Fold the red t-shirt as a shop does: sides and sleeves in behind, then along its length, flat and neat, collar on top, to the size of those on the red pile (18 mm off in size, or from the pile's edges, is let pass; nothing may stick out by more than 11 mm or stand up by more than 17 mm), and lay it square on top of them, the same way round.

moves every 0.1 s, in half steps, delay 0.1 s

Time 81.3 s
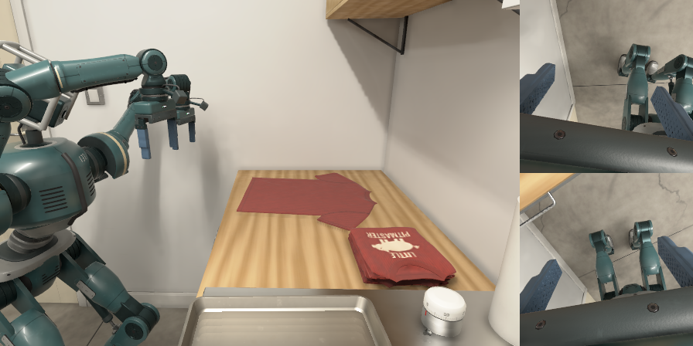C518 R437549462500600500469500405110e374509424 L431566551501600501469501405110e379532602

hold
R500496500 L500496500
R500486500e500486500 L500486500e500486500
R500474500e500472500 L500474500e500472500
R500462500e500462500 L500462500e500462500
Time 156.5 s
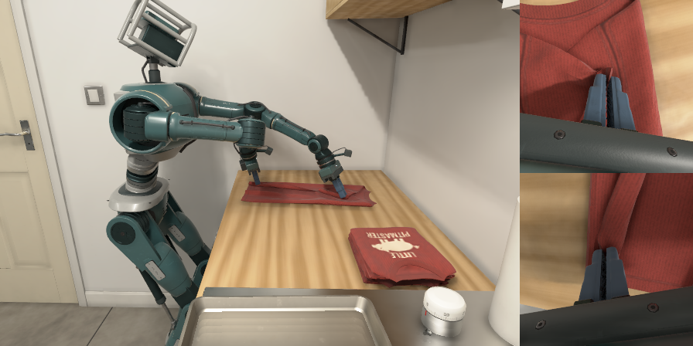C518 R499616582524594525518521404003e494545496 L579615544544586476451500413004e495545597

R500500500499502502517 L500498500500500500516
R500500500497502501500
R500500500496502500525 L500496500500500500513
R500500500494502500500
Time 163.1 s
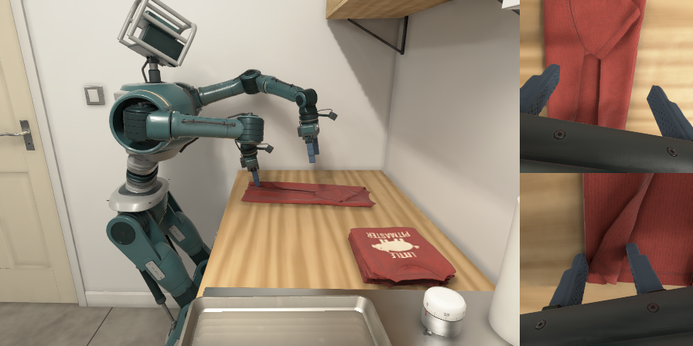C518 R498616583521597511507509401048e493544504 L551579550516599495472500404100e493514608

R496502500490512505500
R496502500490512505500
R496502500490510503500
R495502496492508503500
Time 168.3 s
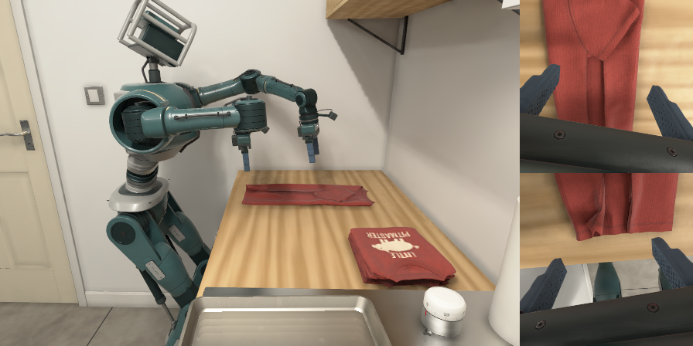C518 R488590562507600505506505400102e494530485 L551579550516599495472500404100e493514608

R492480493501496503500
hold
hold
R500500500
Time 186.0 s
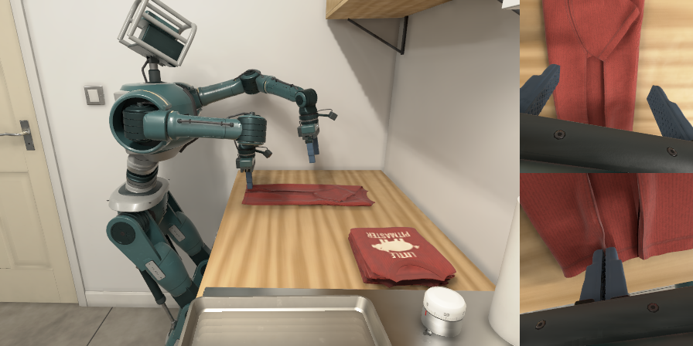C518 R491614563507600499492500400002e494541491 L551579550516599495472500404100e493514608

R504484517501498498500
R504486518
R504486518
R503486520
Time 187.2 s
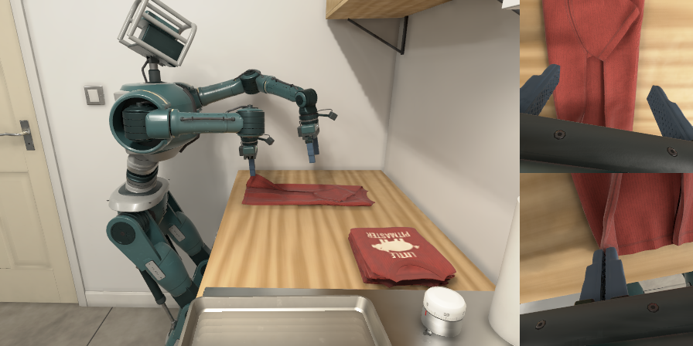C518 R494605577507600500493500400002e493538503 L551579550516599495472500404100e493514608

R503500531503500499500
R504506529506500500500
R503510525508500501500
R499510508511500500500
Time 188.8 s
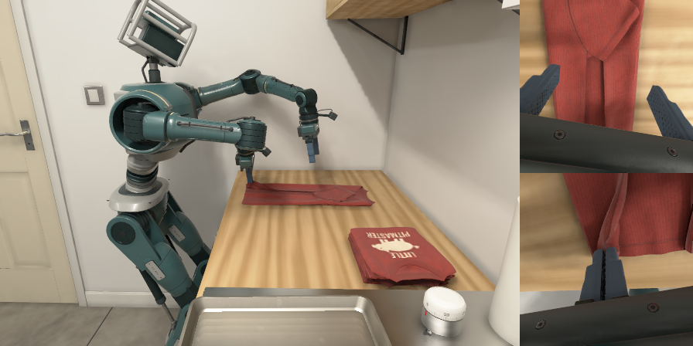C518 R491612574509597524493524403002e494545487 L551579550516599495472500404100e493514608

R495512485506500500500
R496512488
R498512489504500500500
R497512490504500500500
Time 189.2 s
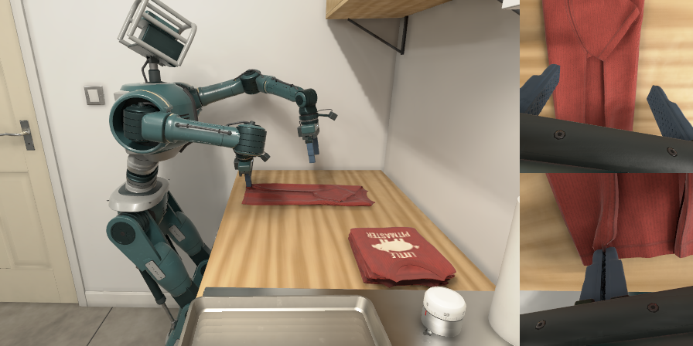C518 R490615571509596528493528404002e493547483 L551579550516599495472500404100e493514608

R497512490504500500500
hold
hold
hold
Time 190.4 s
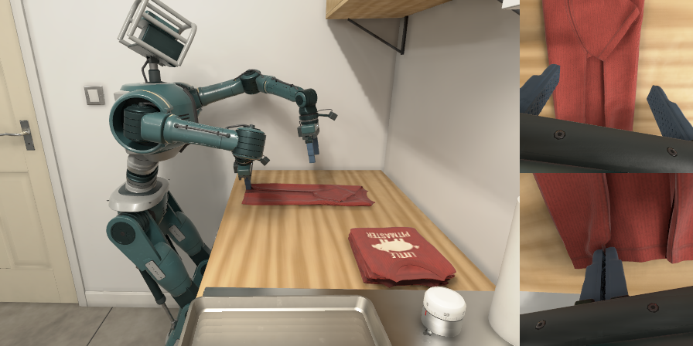C518 R490617569509595530493531405002e493548480 L551579550516599495472500404100e493514608

R501500498496500500500
R501498498494500500500
R499498497494502500500
R499498497493502502500
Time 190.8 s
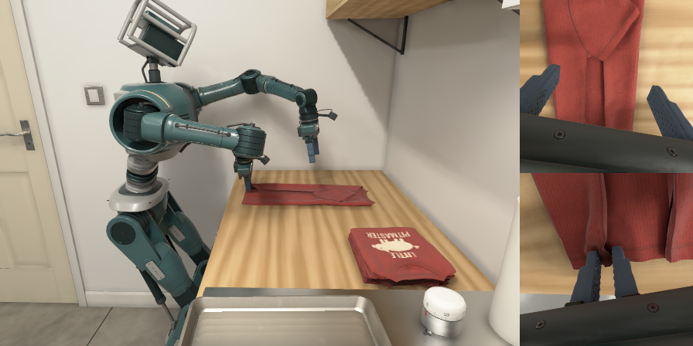C518 R490617569509596527493527404015e493548481 L551579550516599495472500404100e493514608

R500500496493500502500
R500500494491500501500
R498500493491500501500
R498500493492500499500
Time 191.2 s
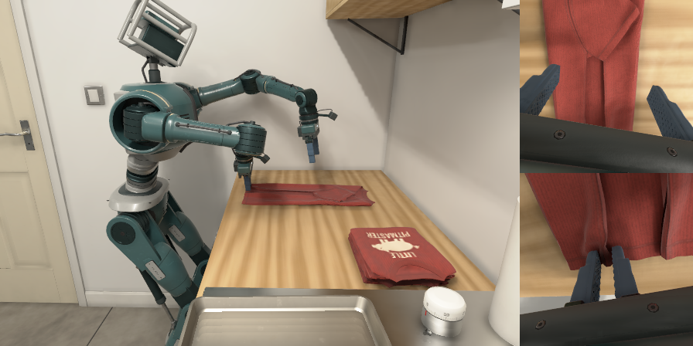C518 R489617568508597521492522403015e494546483 L551579550516599495472500404100e493514608

R498500493492500499500
R499500491491500501500
R499500491491500501503
R499496491491500501500
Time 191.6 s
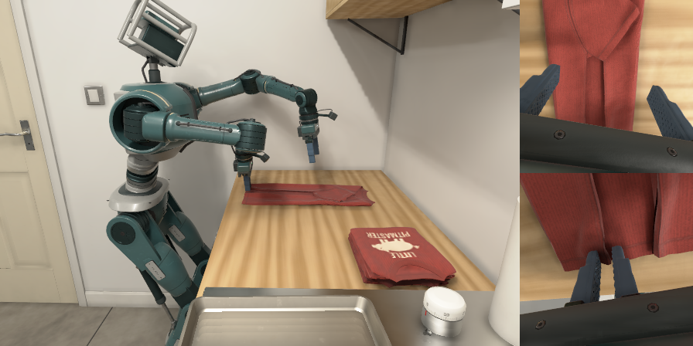C518 R489616566508599515492516402015e494545485 L551579550516599495472500404100e493514608

R498492493491500501505
R500484494494500500500
R500474494496500500516
R498470493496498500500
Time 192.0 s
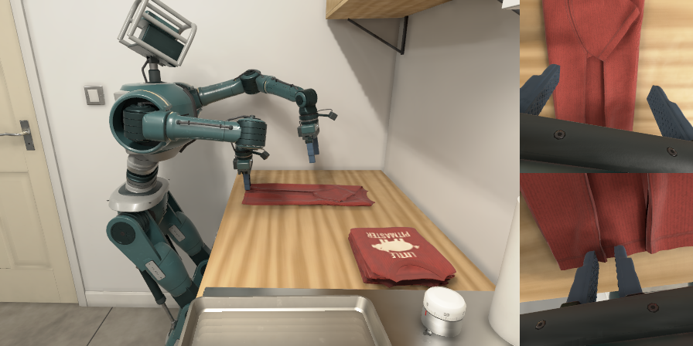C518 R489614565508599510492510401024e494543487 L551579550516599495472500404100e493514608

R498470493496494500517
R498470493497492501500
R498470493500492500518
R497468492498494499500
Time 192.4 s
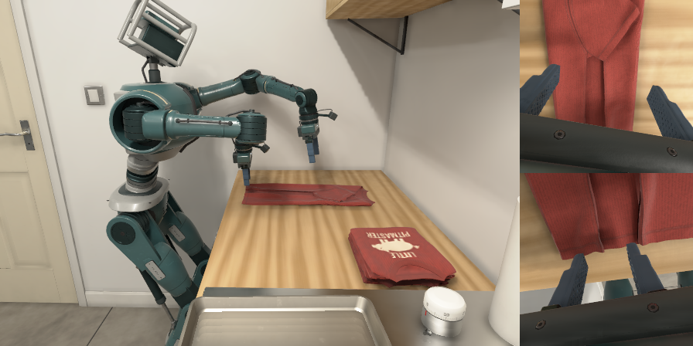C518 R489607563507599508496508400050e494539486 L551579550516599495472500404100e493514608

R497468492497494501516
R497468492497492501500
R498468489498494499514
R496468488500494500500
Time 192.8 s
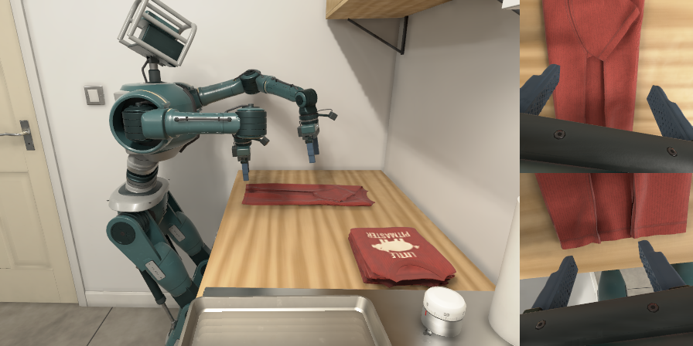C518 R488600562506600507501507400075e494535484 L551579550516599495472500404100e493514608

R497468490499494502512
R495470490497494501500
R497470490497494501510
R497472490
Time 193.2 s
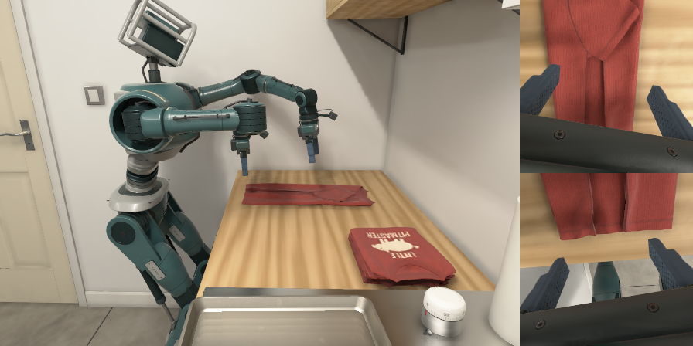C518 R487594560505600506505506400095e494531482 L551579550516599495472500404100e493514608

R497474490500496500500
R498484495
hold
hold
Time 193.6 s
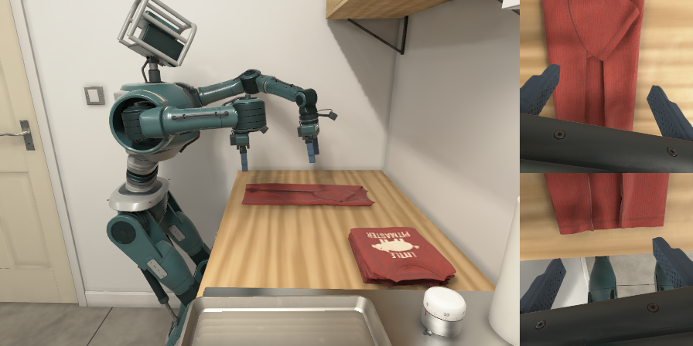C518 R486589558505600506508506400100e494528480 L551579550516599495472500404100e493514608

R500500500
B499496505
B498491513
B496484523
B494478531
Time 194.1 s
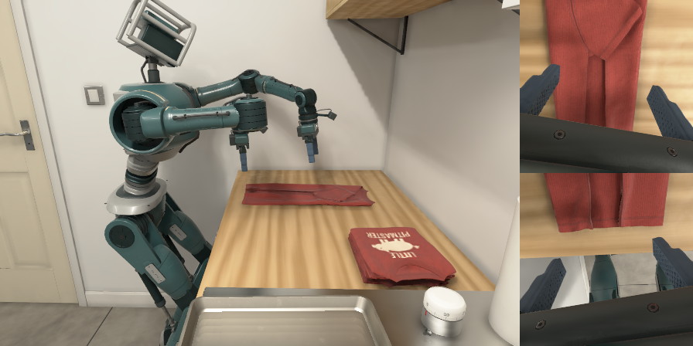C518 R486589558505600506510506401100e495528480 L550579551517599495474500403100e492514608

B493473538
B493469543
B493466547
B492464551
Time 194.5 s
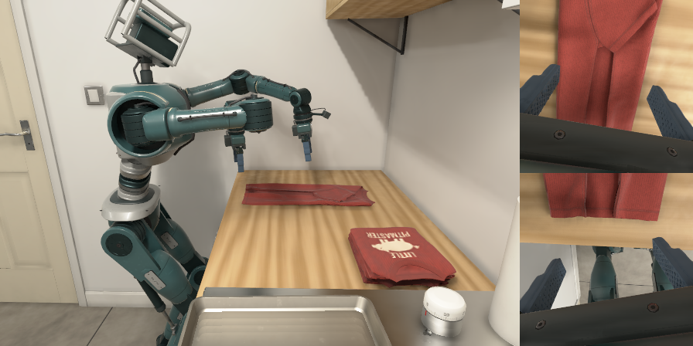C518 R481589555504600507522506403100e498528479 L546579556517599497485500401100e482514606

B492464551
B492466550
B492468546
B493471542
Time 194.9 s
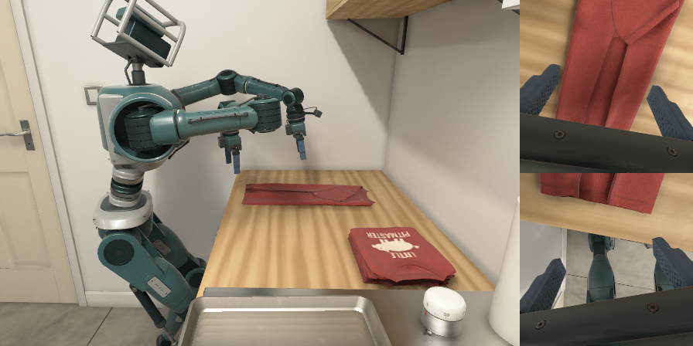C518 R475589551503600508536506407100e504528478 L539579562517599500500500400100e469514602

B494475535
B496482527
B497488518
B498494509
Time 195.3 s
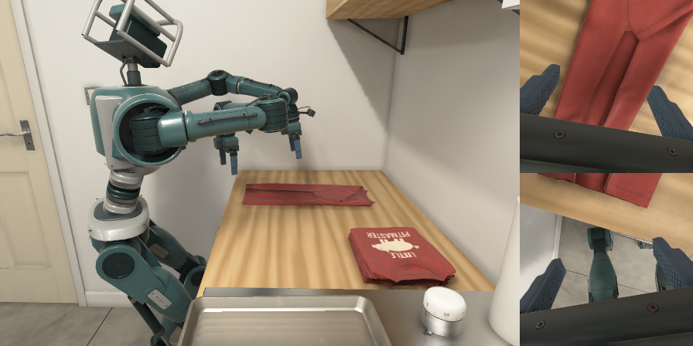C518 R472589548502600508545506411100e508528479 L535579565517599502510500401100e460514597

hold
hold
hold
hold
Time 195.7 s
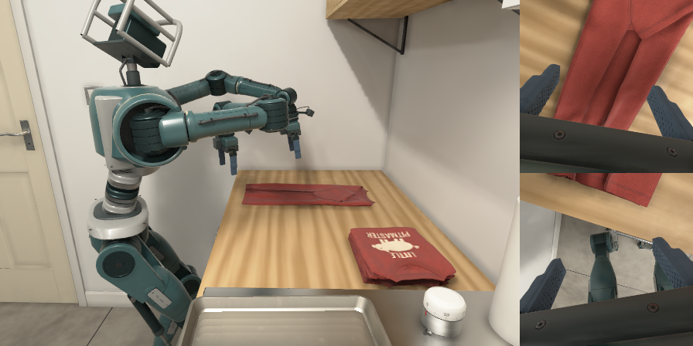C518 R472589548502600508546506411100e509528479 L534579565517599502511500401100e459514597

hold
R500500496500506500500 L497500501500504500500
R501502492499510502497 L497502503500508500496
R502502488499514502500 L497502503500512500500
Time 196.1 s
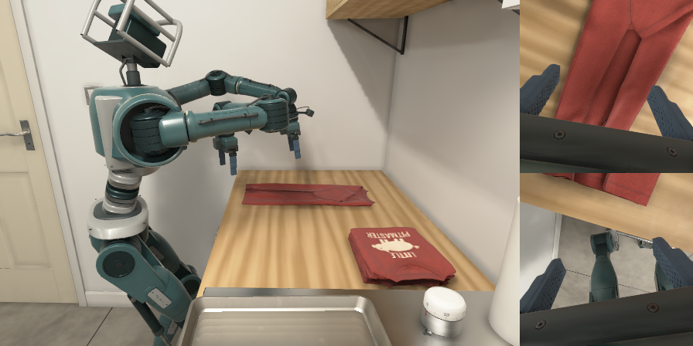C518 R472589547502600508543506410098e509528478 L534579565517599501509500400100e459514597

R502502488499516502500 L497502503501514503496
R503502486499518502500 L494502504501514503500
R503502486499518502495 L492504503499516502497
R503504486499520502500 L492504505500518500500
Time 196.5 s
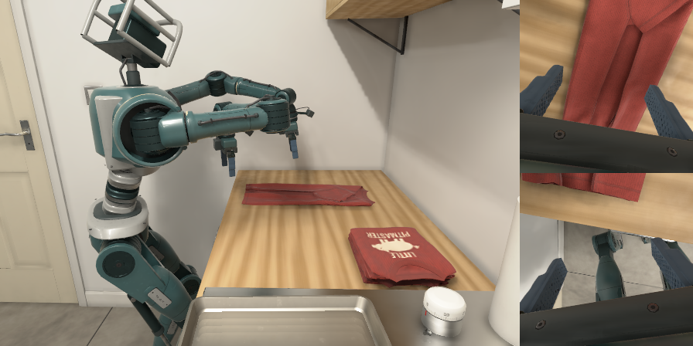C518 R472590544502600507532506405092e510529476 L533580566516599500499500400091e458515598

R503504486499522502497 L492504505502518501497
R503504486499526502500 L492504505501520503500
R504504484499526502496 L490506505501522503496
R506506485499528504500 L489508507499522502500
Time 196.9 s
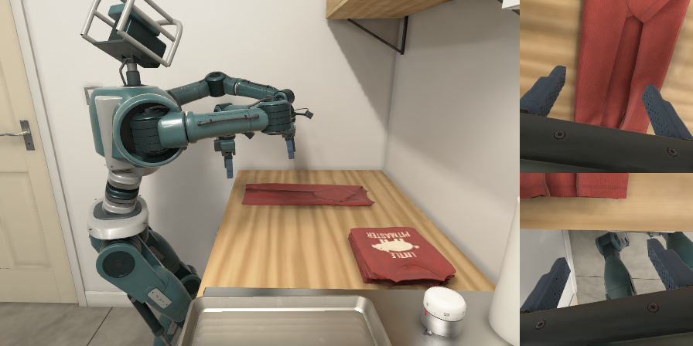C518 R473590542502600507515506401085e510529473 L531581567515599499484501401084e457516601

R506506485499528504496 L486508508499522502496
R505508487499530504500 L486510508501524503500
R507508488499530502496 L485510507501526503496e494500511
R507508488501532503500 L485512507501526503500
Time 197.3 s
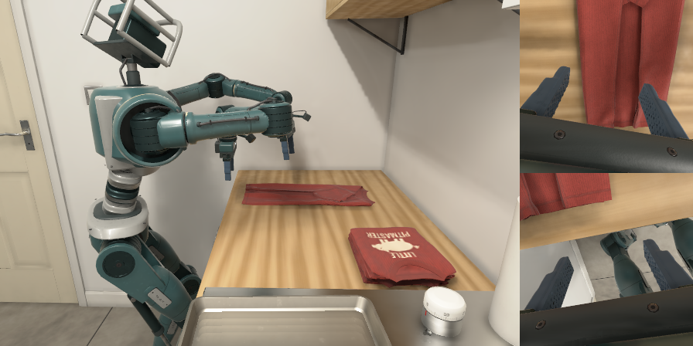C518 R474592538501600506493506400077e511530470 L529582569514599496467501405076e456517604

R507508488500532504496 L483512506501528503495
R507510488499534504500 L481514506501528503500
R508510490499534504496 L481514510501528503496
R510510491499534504500 L479514509501528503500
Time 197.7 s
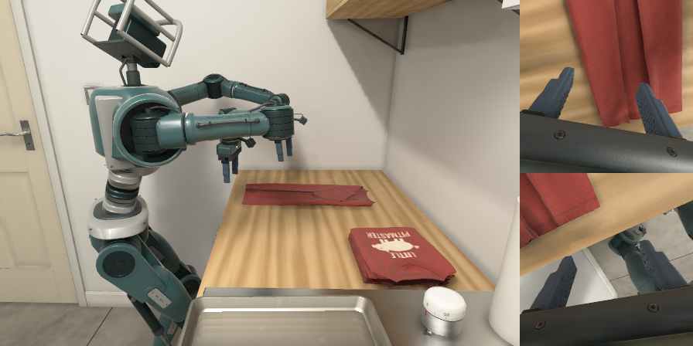C518 R476594536500600506469506405069e512531467 L525585570511599495449501414067e454518607

R510512491499536504496 L478514509499530502495
R509512493499536504500 L478516507499530502500
R508512495499536504495 L478518509501530503495
R511512493499536504500 L476518508501530503500e489502513
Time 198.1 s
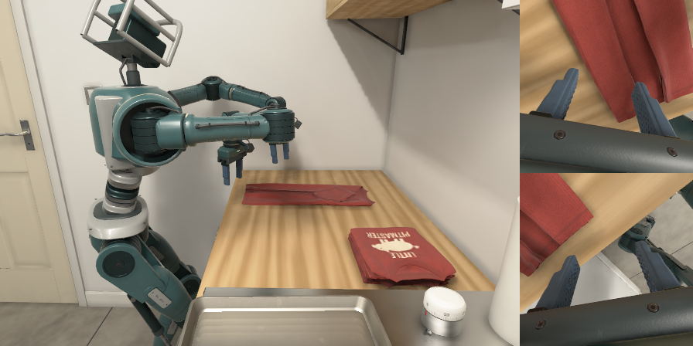C518 R477596534499600506445504416060e512533464 L520588572509599493431501427057e452520611

R511512493499536504496 L476516508501530503496
R510512495500536504500 L476516508501530503500
R510512497501536503496 L476518508501530503496
R510514497499534502500 L476520508502528501500
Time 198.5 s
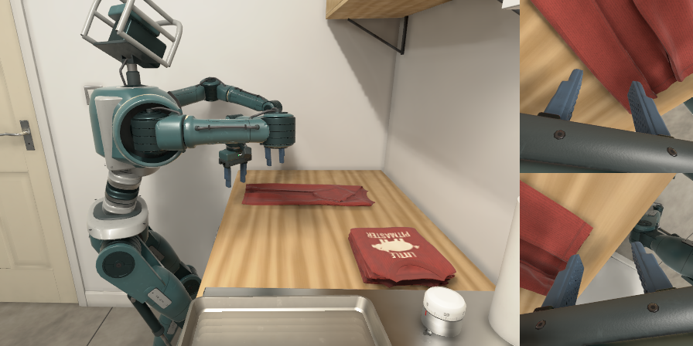C518 R480599533497600506425502434052e512535461 L515592574505600492417500445049e449522614

R510514497499534504496e501502492 L474520507502526501496
R511512498500532504500 L474520507501524503500
R511512500503530503497 L474520507501524503500
R510514502504528501500 L474522507502522501500
